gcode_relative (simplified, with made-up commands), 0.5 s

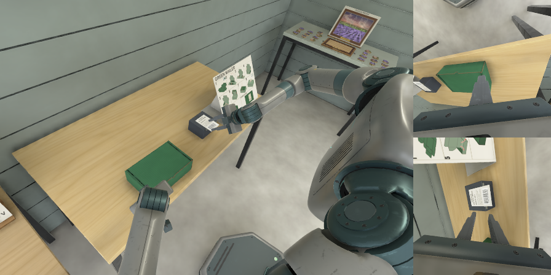R 579 -273 146, 65 -10 -76, -69 36 -63, 37. L 548 206 149, 40 -35 -85, 24 93 -27, 0. Base. Camera 252 479 910, 29 -62 -73, -82 -55 14

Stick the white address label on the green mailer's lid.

T1 G91 G1 X-3.4 Y-46.2 Z-23.4 A-11.3 B-9.2 C12.7 S39.5
T2 G91 G1 X0.0 Y-0.3 Z0.1 A0.0 B0.0 C0.0 S0.3
